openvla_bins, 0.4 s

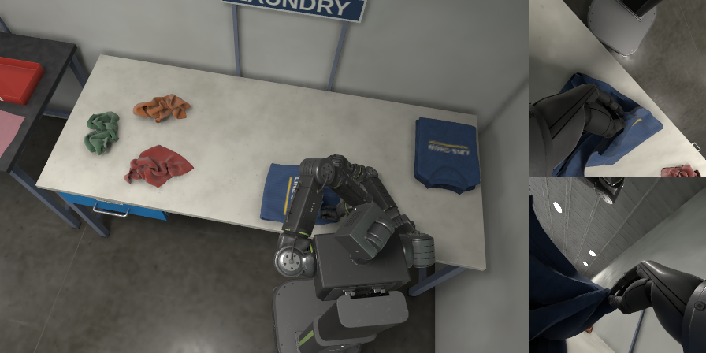R 266 -46 1762, -96 -6 29, -23 -48 -85, 2, tips 14 34 103, 18 49 105, 3 49 105, -10 46 102, -24 47 92. L 225 152 1662, -96 -5 29, -23 -48 -84, 1, tips 14 -36 103, 18 -50 105, 4 -49 105, -10 -48 102, -24 -49 92. Base. Camera 2467, 2 -45 -89

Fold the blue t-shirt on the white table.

130 129 128 128 128 128 70 128 120 128 128 134 128 128 134 128 128 133 128 128 134 128 130 128 127 128 128 128 71 128 135 128 128 122 128 128 124 128 128 123 128 129 123 128 128 128 128
